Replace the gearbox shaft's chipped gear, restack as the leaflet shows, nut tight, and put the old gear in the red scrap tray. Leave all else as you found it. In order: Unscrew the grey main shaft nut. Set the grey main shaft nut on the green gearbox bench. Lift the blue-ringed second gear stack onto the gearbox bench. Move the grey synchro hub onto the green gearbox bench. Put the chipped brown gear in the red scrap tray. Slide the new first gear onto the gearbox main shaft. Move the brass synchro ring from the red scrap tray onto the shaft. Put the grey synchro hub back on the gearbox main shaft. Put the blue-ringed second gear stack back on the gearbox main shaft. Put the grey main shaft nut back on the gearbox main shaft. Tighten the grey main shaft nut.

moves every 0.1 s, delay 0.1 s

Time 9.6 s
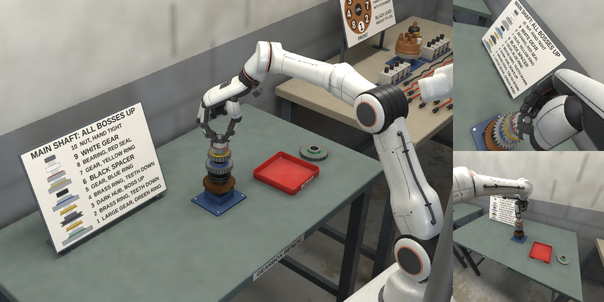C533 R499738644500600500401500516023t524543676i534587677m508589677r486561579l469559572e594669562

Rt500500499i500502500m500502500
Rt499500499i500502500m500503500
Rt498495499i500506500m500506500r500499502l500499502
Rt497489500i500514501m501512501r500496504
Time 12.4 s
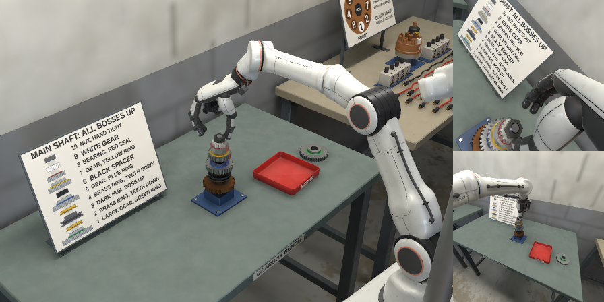C533 R492738652500600500405500532059t518521677i534602678m509602678r486557594l470555585e588674566

R483498495501502500500t501511499
R486497487501503501500t505509500
R492498482501503501500t506506500
R501499480500503501500t508502501
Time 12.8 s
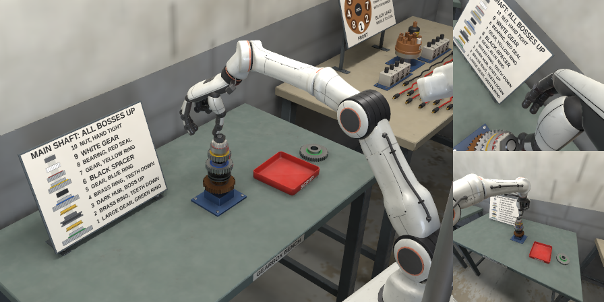C533 R485738650500600500406500535044t515536676i534602678m509602678r486557594l470555585e586674564

R509499481500503500500t508497501
R516499487500503500500t506492501
R520500494500503500500t503489501
R522499504500503500500t499487502
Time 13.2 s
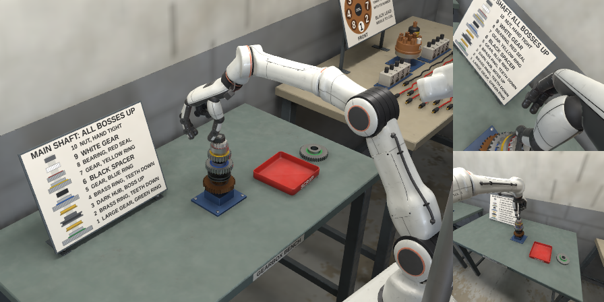C533 R488737643500600500408500539040t527541675i534602678m509602678r486557594l470555585e591668558

R520499512500502500500t495487502
R514499519500502500500t491489501
R506500523500502500500t488496500
R496500520500502500500t488504499
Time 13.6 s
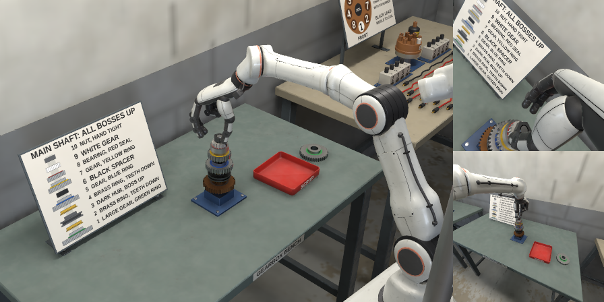C533 R494737648500600500410500543061t526520678i534602678m509602678r486557594l470555585e592669561

R488499514501502500500t493509499
R484498505501502500500t497511499
R483498497501503500500t501511499
R485498490500503500500t504510499
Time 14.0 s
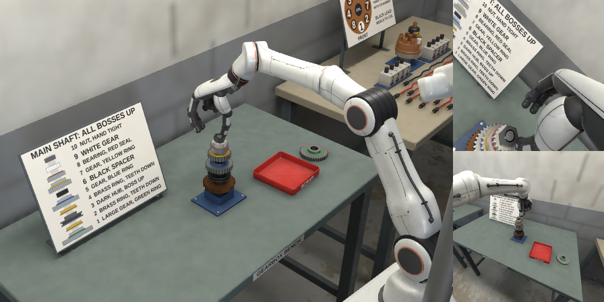C533 R489738654500600500411500546055t513526676i534602678m509602678r486557594l470555585e587673564

R489498483500503500500t507507500
R498498480500503501500t509502501
R506499480501503501500t509497501
R515499485500503500500t507493502
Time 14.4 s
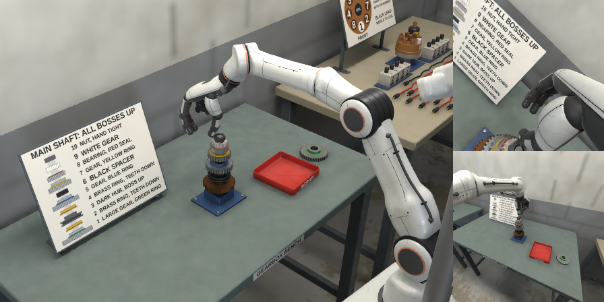C533 R486737648500600500413500550040t520541675i534602678m509602678r486557594l470555585e588670559

R520500491500503500500t503489502
R522499501500502500500t499487502
R521499509500502500500t495487501
R515500517500502500500t491490501
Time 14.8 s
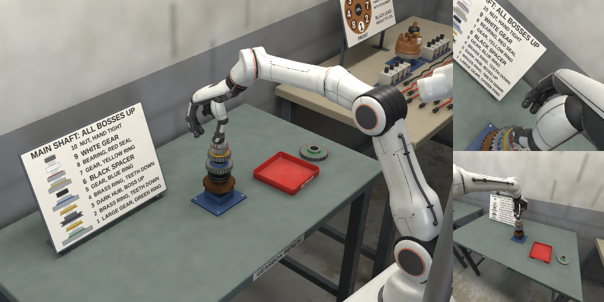C533 R492737645500600500415500553049t531532677i534602678m509602678r486557594l470555585e593666556

R508499522500502499500t489496500
R499499521500502499500t489504499
R491499516501503500500t493510499
R485499508t497512499
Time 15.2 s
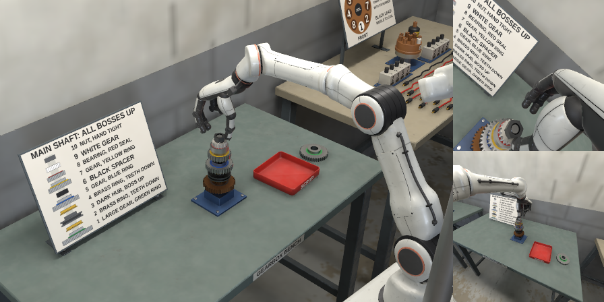C533 R494737653500600499417501556060t518520677i534602678m509602678r486557594l470555585e590670561

R482498500501502501500t501512499
R484498492500503501500t504510499
R488498485500503500500t507507500
R496499480500503500500t508502500
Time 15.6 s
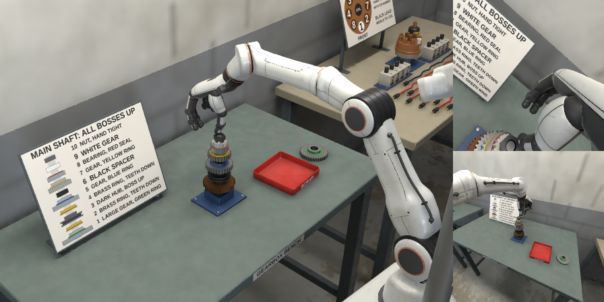C533 R487737654500600500419500559045t514536675i534602678m509602678r486557594l470555585e587672562

R504499480501503500500t508497501
R512499483500503500500t506492502
R518500489500503500500t503489502
R522499498500503500500t499487502
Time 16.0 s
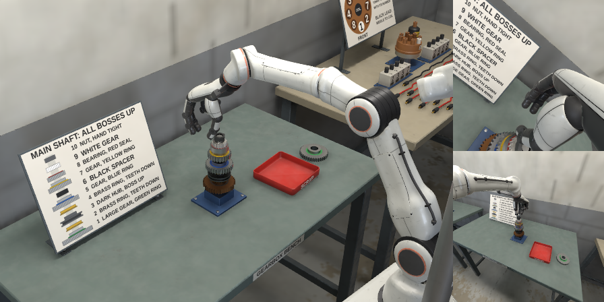C533 R488737646500600500422500562041t527540675i534602678m509602678r486557594l470555585e591667555

R522499507500502500500t495488502
R518499515500502500500t491490501
R511499520500502500500t489497500
R502499521500502500500t489505499
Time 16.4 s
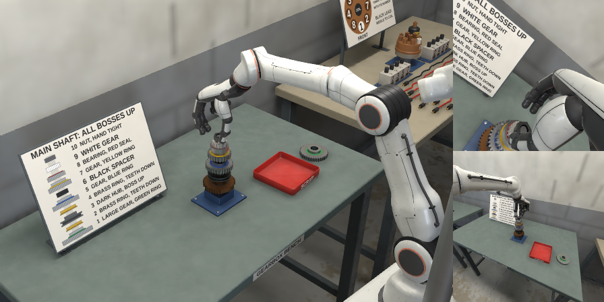C533 R495737649500600500425500566061t526520678i534602678m509602678r486557594l470555585e593667556

R493499518500502500500t493510499
R486499510501502500500t498511499
R483499502501503500500t502509499
R484498493501503500500t504506500
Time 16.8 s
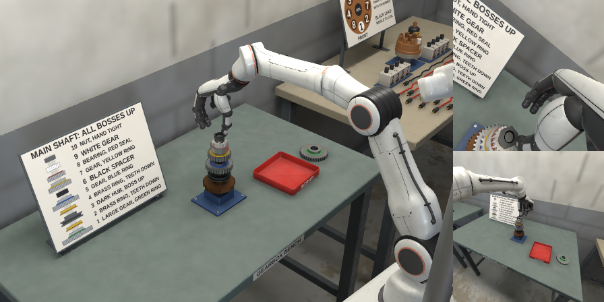C533 R492737656500600500427500568051t514530676i534602678m509602678r486557594l470555585e588671561

R487499487500503500500t506502500
R494499482500503500500t506498501
R502499480t505495501
R511499482501502501500t503492501
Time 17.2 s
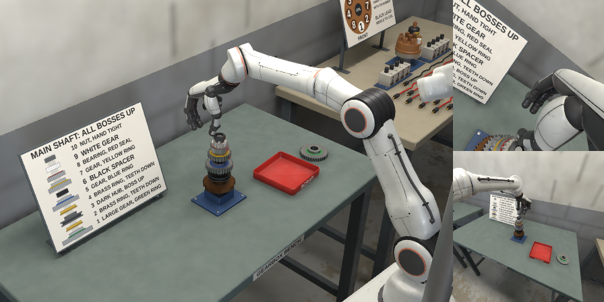C533 R487737651500600500430501571042t521539675i534602678m509602678r486557594l470555585e587669557

R518499486500503500500t500490501
R527499490500503500500t497490501
R531499492500502500500t494492501
R523498495t494497501
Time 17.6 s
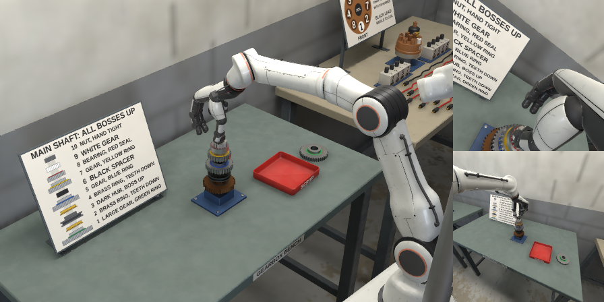C533 R495737645500600500433499574052t524529677i534602678m509602678r486557594l470555585e595663551

Rt498501500
Rt500504499
Rt501504499
hold
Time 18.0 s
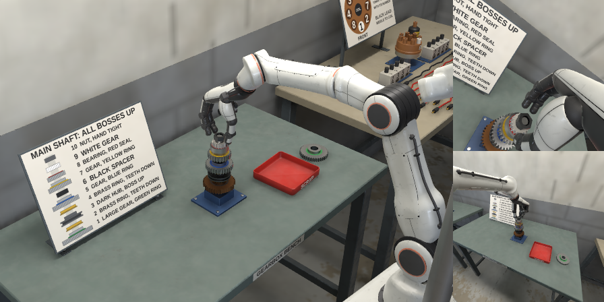C533 R498737645500600500433500574051t521530677i534602678m509602678r486557594l470555585e596663550

R502498499
R502498499
R502498499
hold
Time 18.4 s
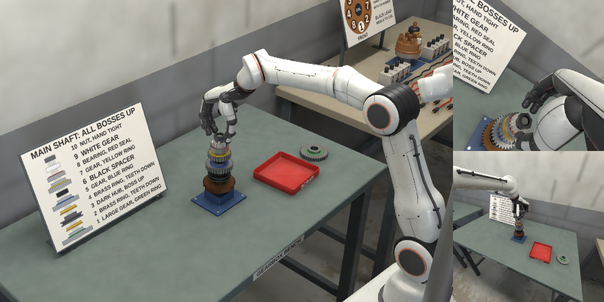C533 R498736644500600500433500574050t521531676i534602678m509602678r486557594l470555585e596663550

hold
hold
R501499499500493500500t500505500i500495500m500495500
R500499499500485500500t500510500i500489500m500489500
R501499500500479500500t500511500i500488500m500489500
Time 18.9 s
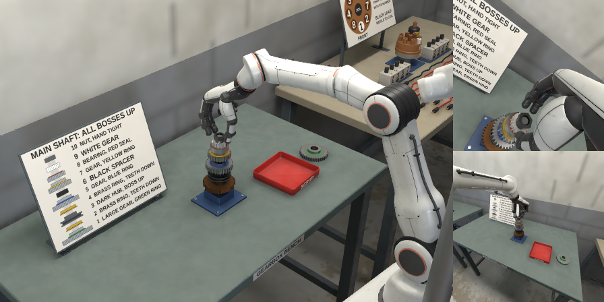C533 R498736644500600500428500569045t521533676i534600678m508599678r486557594l470555585e596663551

R501499500500475500500t500510500i500488500m500488500
R501499501500474501500t500505500i500495500m500495500
R501499500499476502500t500499500i500499500m501500500
R501500500499485501500t500505498i499498499m500500499r500500498l500500499
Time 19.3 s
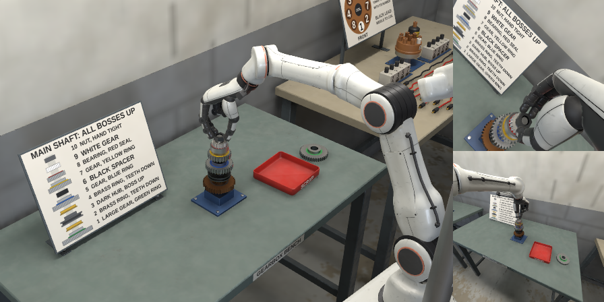C533 R498736644501600501408500539027t521540677i534589678m509589678r486557594l470555585e595666557

R501499500499494501500t501511497i499495498m500497498r500500496l501500496
R501499499t501515496i499494498m500494497r500500496
Ri499494498r500500496l501501496
Rt502514496i499493498m500494498r500500496l501501496
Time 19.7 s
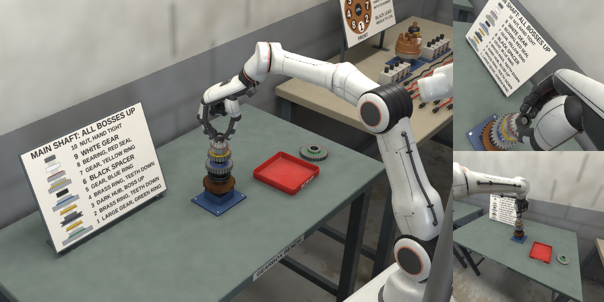C533 R498736644500600500405500530025t521542676i534589678m509588677r486557590l470555581e595667558

R500499499500499500500t502514497r500500496
R500498499500492500500r499501496l500501497
R501498499500485500500r499501496l500501497
R501497499500483500500
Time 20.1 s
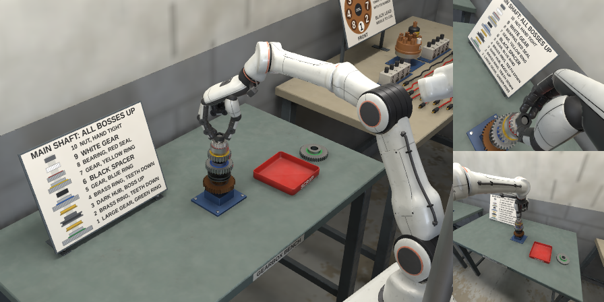C533 R498736644500600500403500522025t521542676i534588678m509588677r486557585l470557577e594668561

R501497499499483500500r500501496l500501497
R501496499499483500500
R501495500499482500500
R501493499499482500500r500502498l500501498
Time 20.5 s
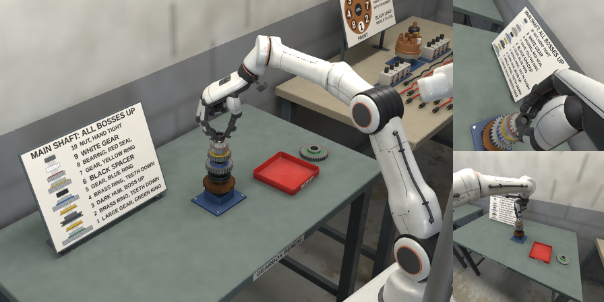C533 R498735644500600501400500496025t521542676i534588678m509588677r486558581l469558574e591674568

R501493499499484500500
R501496500499491500500
Rr499502499
hold
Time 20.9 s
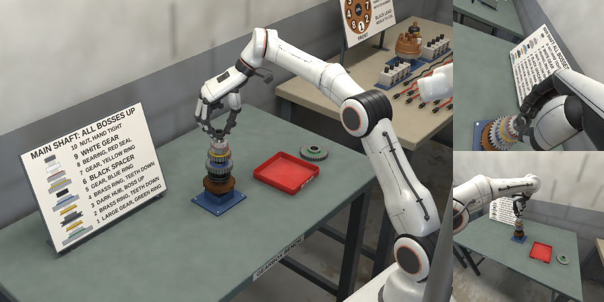C533 R498733644500600500403500478025t522542676i534589678m509588677r486560580l469559572e588679573

R502499499500500500500
hold
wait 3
R500499500
R500500500
